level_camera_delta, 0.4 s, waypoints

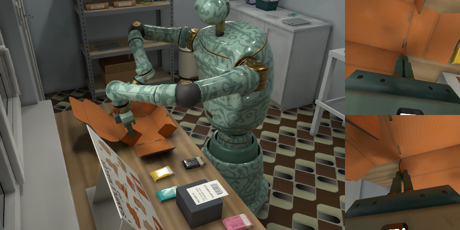R -245 759 1345, -56 79 -26, 39 -3 -92, 7. L -177 755 1128, 18 98 7, 39 0 -92, 2. Base. Camera 827, 0 51 86, 100 1 0

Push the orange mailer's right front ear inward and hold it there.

R503490503500504496535 L501501500499500503498 B500500500
